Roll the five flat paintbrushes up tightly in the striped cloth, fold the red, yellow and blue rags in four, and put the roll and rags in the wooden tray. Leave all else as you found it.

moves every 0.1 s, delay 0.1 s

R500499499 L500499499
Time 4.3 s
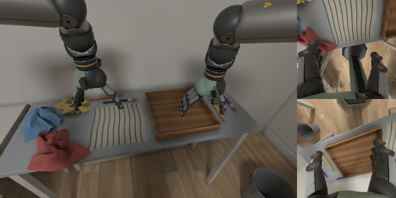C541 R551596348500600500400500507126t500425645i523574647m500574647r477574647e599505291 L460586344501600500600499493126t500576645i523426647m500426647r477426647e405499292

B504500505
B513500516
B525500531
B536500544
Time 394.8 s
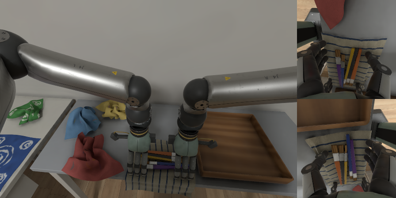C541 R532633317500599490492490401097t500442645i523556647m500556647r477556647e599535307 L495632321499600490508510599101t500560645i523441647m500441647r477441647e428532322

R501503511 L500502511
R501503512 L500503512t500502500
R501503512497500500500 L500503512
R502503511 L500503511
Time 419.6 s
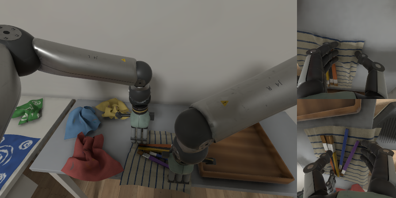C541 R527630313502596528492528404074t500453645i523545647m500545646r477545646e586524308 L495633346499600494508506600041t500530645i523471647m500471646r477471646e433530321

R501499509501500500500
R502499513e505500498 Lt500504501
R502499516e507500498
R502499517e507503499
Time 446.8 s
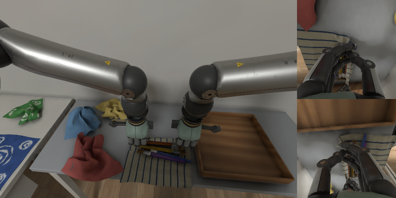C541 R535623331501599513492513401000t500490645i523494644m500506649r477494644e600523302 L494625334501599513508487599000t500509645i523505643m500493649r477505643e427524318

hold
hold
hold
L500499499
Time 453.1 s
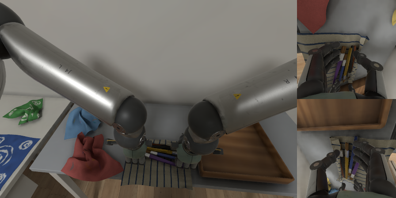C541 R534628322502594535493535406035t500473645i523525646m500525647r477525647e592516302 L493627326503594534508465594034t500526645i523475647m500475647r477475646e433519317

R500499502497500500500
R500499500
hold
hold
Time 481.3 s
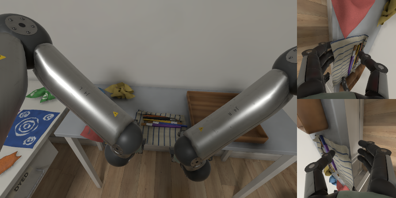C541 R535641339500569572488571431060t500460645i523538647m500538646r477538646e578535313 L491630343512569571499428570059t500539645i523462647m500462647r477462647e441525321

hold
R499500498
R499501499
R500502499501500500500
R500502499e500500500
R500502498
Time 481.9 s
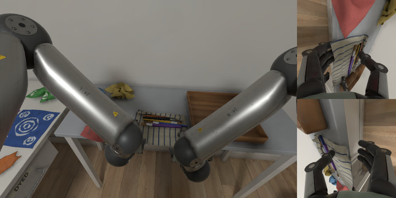C541 R535642339500569572488572431060t500460645i523538647m500538646r477538646e578536313 L491630343512569571499428570059t500539645i523462647m500462647r477462647e441525321

R500502498t500501500
R499503498
R500499499
Rt500503500
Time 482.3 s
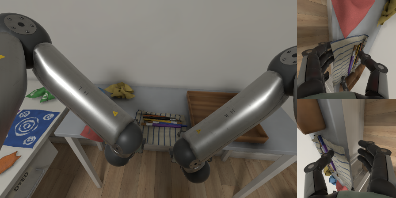C541 R534642339500568573488572432063t500458645i523538647m500538646r477538646e577536314 L491630344512569571499428570059t500539645i523462647m500462647r477462647e441525321

Rt500504501
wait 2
Rt500503500
Rt500504500
R499500497
R499501496
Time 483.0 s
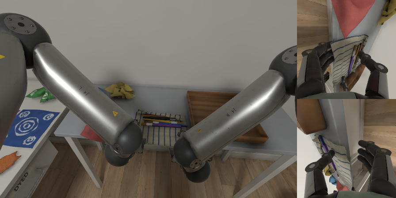C541 R535642339500569573488572432061t500460645i523538647m500538646r477538646e577535313 L491630344512569571499428570059t500539645i523462647m500462647r477462647e441525321

R499501493
R499500491t500504499
R499500491
R499501493
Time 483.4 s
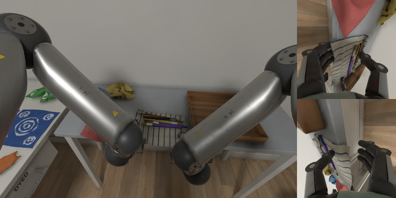C541 R534642337500569573488572432060t500460645i523538647m500538646r477538646e575536314 L491630344512569571499428570059t500539645i523462647m500462647r477462647e441525320

hold
R500501497
hold
Rt500505500
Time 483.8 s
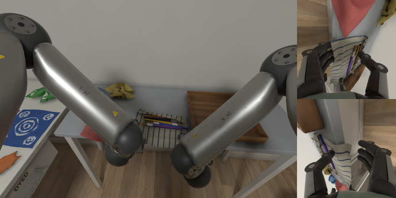C541 R534642336500569573488572432061t500459645i523538647m500538646r477538646e573536314 L491630344512569571499428570059t500539645i523462647m500462647r477462647e441525320

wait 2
R500498498
R500496499
R500496502
R501496506
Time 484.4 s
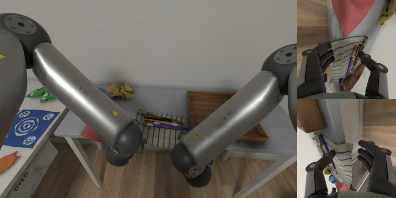C541 R534641336500569573489572432057t500463645i523538647m500538646r477538646e574536314 L491630343512569571499428570059t500539645i523462647m500462647r477462647e441525320

R501496508t500498500
R501496508499500500500t500497500
R500494505
R500491502
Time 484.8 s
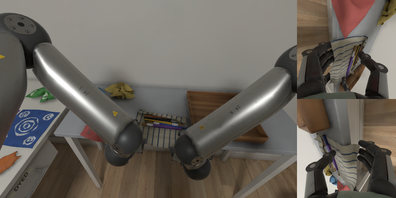C541 R535640340500569572488571431058t500462645i523538647m500538646r477538646e579534313 L491630343512569571499428570059t500539645i523462647m500462647r477462647e441525320

R499489499
R499489498t500499500
R500489498
R500490498
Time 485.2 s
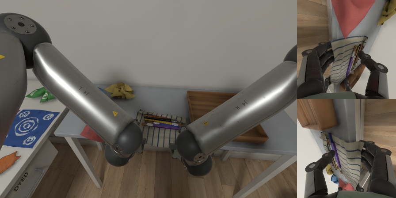C541 R535636340500570572488571431059t500461645i523538647m500538646r477538646e580530311 L491630343512569571499428570059t500539645i523462647m500462647r477462647e441525320

R500489497
R500489497
R499492497
R499494498
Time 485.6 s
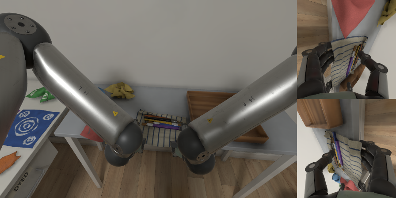C541 R535631339500570572488571431059t500461645i523538647m500538646r477538646e581527310 L491630343512569571499428570059t500539645i523462647m500462647r477462647e441525320

hold
R500498499
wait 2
R500500498t500502500i500498500m500498500r500498500 L500500498t500498500i500502500m500502500r500502500
R499501497t500505500i500495500m500495500r500495500 L500501497t500495500i500505500m500505500r500505500
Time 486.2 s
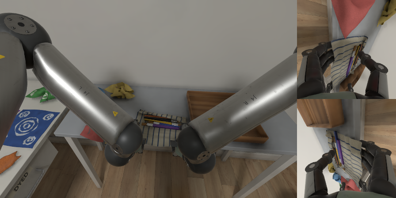C541 R535630339500570572488571431059t500461645i523538647m500538646r477538646e581526310 L491630343512569571499428570059t500539645i523462647m500462647r477462647e441525320

R499502497 L500501497m500505500
R499501497t500505500i500495500m500495500r500495500 L500501497t500495500i500505500m500505500r500505500
R499501497t500505500i500495500m500495500r500495500e499501501 L500501497t500495500i500505500m500505500r500505500
R499501497t500505500i500495500m500495500r500495500e499501501 L500501497t500495500i500505500m500505500r500505500
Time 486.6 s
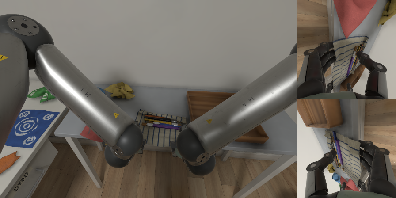C541 R534631339500570572488571431050t500465645i523534647m500533647r477533647e580526310 L491630343512569571499428570050t500535645i523467647m500467647r477467647e442526321

R500501497t500505500i500495500m500495500r500495500e500500500 L500501497t500495500i500505500m500506500r500505500
R500501497t500505500i500495500m500495500r500495500e500500500 L500501497t500495500i500505500m500506500r500505500
R499501497t500505500i500495500m500495500r500495500 L500501497t500495500i500505500m500506500r500505500
R499501497t500505500i500495500m500495500r500495500 L500501497t500495500i500505500m500506500r500505500
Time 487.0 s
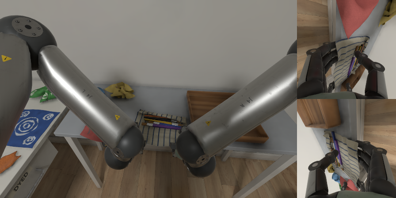C541 R534632338500570572488571431039t500470645i523528647m500527647r477527647e579526310 L491631342512569571499428570038t500530645i523472647m500473647r477472647e443526321

R499502497t500505500i500495500m500495500r500495500 L500502497t500495500i500505500m500506500r500505500
R500502497t500505500i500495500m500495500r500495500 L500502497t500495500i500505500m500506500r500505500
R500502497t500505500i500495500m500495500r500495500 L500502496t500495500i500505500m500506500r500505500
R499502496t500505500i500495500m500495500r500495500 L500501496t500495500i500505500m500506500r500505500
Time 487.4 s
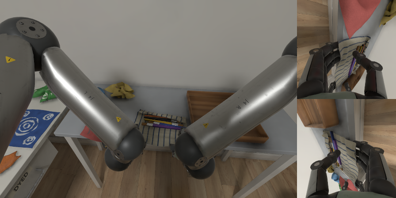C541 R534633337500570572488571431028t500476645i523522647m500521647r477521647e577527311 L491632341512569571499428570026t500524645i523478647m500480647r477478647e445527321

R499501496t500505500i500495500m500495500r500495500 L500501497t500495500i500505500m500506500r500505500
R499501496t500505500i500495500m500495500r500495500 L500502497t500495500i500505500m500506500r500505500
R499502497t500505500i500495500m500495500r500495500 L500502496t500495500i500505500m500506500r500505500
R500502497t500505500i500495500m500495500r500495500 L500501496t500495500i500505500m500506500r500505500
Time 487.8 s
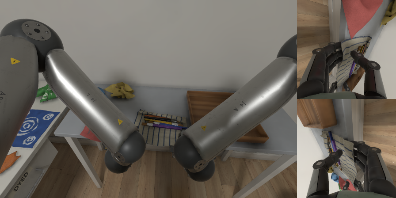C541 R534634336500570572488571431017t500481645i523516647m500516647r477516647e575528311 L491633340512569571499428570014t500519645i523484647m500487647r477484647e446528322

R500501497t500505500i500495500m500495500r500495500 L500501496t500495500i500505500m500506500r500505500
R499501496t500505500i500495500m500495500r500495500 L500502497t500495500i500505500m500506500r500505500
R499501497t500505500i500495500m500495500r500495500 L500501497t500495500i500505500m500506499r500506500
R499501497t500505500i500495500m500495500r500495500 L500500497t500495500i500505500m500506499r500506500
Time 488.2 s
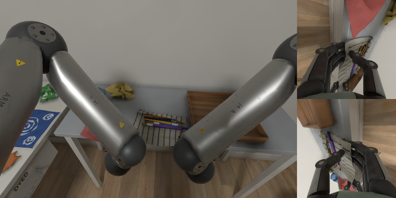C541 R534635335500570572488571431006t500487645i523510647m500510647r477510647e574529312 L491634339512569571499428570001t500513645i523490647m500494647r477490647e448529322

Rt500505500i500495500m500495500r500495500 L500500498t500495500i500506500r500506500
Rt500505500i500494500m500495500r500495500 Lt500494500i500506500r500506500
Rt500506500i500494500m500494500r500494500 Lt500498499i500506500m500503499r500505500
Rt500507499m500493499 Lt500492496i500503498m500508497r500503498
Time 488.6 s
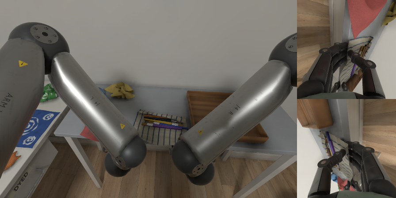C541 R534635335500570572488571431000t500490646i523505647m500507648r477504647e573529312 L491634339512569571499428570000t500511646i523496647m500494648r477496647e448529322

Rt500506498i500498499m500494498r500498499 Lt500487494i500504497m500511496r500505497
Rt500512495i500495498m500490496r500496498 Lt500490497i500502499m500509497r500502499
Rt500516492i500493497m500487495r500494497 Lt500492497
Rt500517491m500487494r500493497
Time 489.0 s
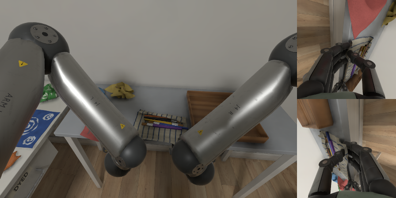C541 R534635335500570572488571431000t500491647i523500646m500507649r477500646e573529312 L491634339512569571499428570000t500509645i523500645m500493649r477501645e448529322

hold
Rt500516492r500496498
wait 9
R500499499 L500499499
R500498499 L500498499
R500496499 L500497498
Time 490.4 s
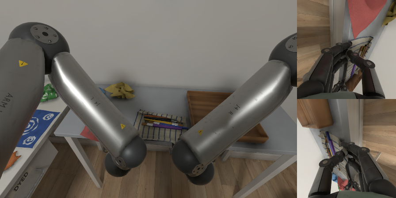C541 R534635335500570572488571431000t500493646i523494644m500508649r477497645e573529312 L491634339511569571499428570000t500509646i523500646m500493649r477500646e449529322

R500495499 L500496497i500501499
R500495499 L499495496t500492497r500501499e505493497
R500495499 L499494495t500491496i500501499r500502499e508489496
R500495498 L500495494m500511496e508489496
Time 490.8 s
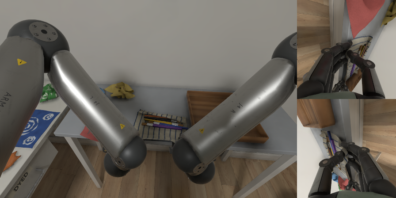C541 R534634335500570572488571431000t500493646i523494644m500508649r477497645e574528312 L491633338512569571499428570000t500509646i523500645m500493649r477500646e450527321

R500496498 L499496495t500490495i500501499m500511495e508490495
R500496499 L498496495t500489495m500512495r500503499
R500496499 L499496495t500488495i500502500
R500497499 L500497496t500487494m500513494r500503498
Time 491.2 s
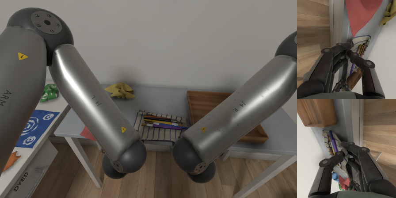C541 R534632335500570572488571431000t500493646i523494644m500508649r477497645e574526311 L491631336512569571499428570000t500509645i523502644m500493649r477501646e454523319

R500498499 Li500502499r500503498
R500498499 L499499498t500486493m500514494r500504498
hold
hold
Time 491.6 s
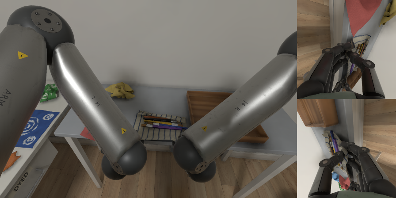C541 R534631335500570572488571431000t500493646i523494644m500508649r477497645e574526311 L491631336512569571499428570000t500509645i523504644m500493649r477502645e455522319

hold
R500499500 L500498500
R500498501 L500497502
R501495504 L500495504
R501494506499500501500 L501493507499500500500
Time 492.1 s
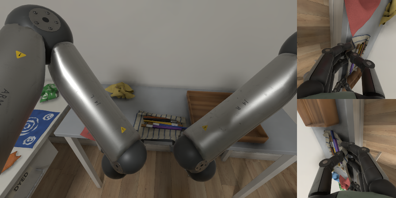C541 R534631335500570572488571431000t500493646i523494644m500508649r477497645e575526311 L491630336512569571499428570000t500508645i523504644m500493649r477502645e454522319

R501493508 L502491509498500500500
R502492509499500500500 L502490511
R501491510499500500500 L501490511499500500500
R501491510499499500500 L502490511498500500500
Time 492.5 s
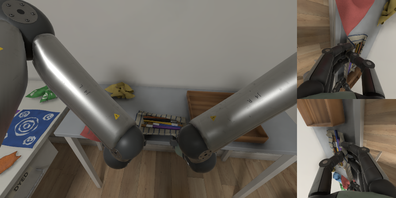C541 R534628339499571571488570430000t500493646i523494644m500508649r477497645e582524309 L491627341511570570499429571000t500508645i523504644m500493649r477502645e445519318

R501491509499499500500 L502489511
R501490509498500500500 L502489511499500500500
R501490510498500500500 L502489511498500501500
R500490510498500500500e511493493 L501489511498501501500
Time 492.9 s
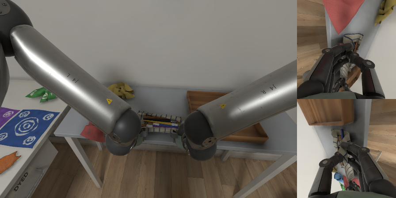C541 R535625344499572569489569428000t500493646i523494644m500508649r477496645e589522306 L492623346511572569499431572000t500508645i523504644m500493649r477503645e437517317

R501490509498500500500 L501489511498501500500
R501490509498500500500 L501489511498500500500
R501490509 L502489510
R501489509499500500500 L502489511499500501500e493494496
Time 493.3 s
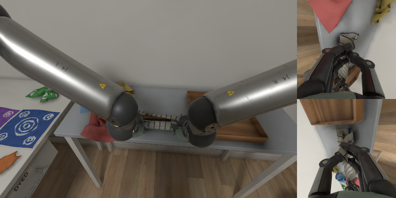C541 R535621348499574567489566426000t500493646i523494644m500508649r477496645e593519303 L493618351511574566501434575000t500508645i523504644m500493649r477503645e431515315

R501490509498500500500 L501489511498500501500e494494496
R501490510498500500500 L501489511498500501500
R501490510498500500500 L501489510498500500500
R501489510497500500500 L501489511497500500500
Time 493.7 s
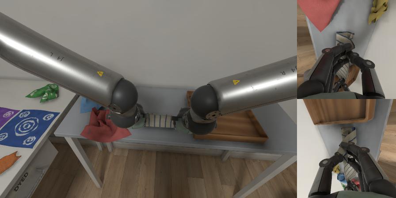C541 R535617353499576565489565424000t500493646i523494644m500508649r477496645e596518301 L493614356510576564502436576000t500508645i523504644m500493649r477504645e428512313

R501489509497499500500 L501489511497500500500
R501489509497499500500 L501488510498500500500
R501489509497500501500 L502488510498500500500
R501489510498500501500 L502489510497501500500
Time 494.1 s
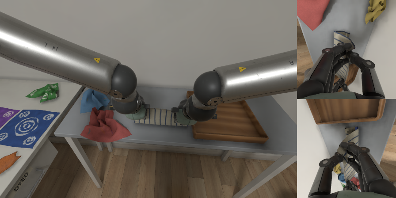C541 R536612358499579561490561421000t500493646i523494644m500508649r477496645e599516299 L494609361510579561502439579000t500508645i523504644m500493649r477504645e425511311

R501490509498500500500 L501490510
R501491507498500500500 L500491509498500500500
R501493505 L500493505
R501495502499500500500 L500495503
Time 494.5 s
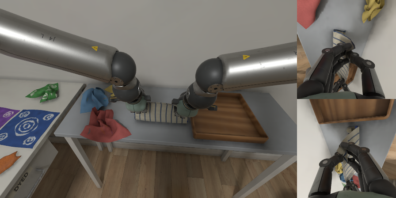C541 R536609362498581559489558419000t500493646i523494644m500508649r477495644e600515298 L494606366510581558502442581000t500508645i523504644m500493649r477504644e424511310

hold
L500499500500500500500
L500499499
hold
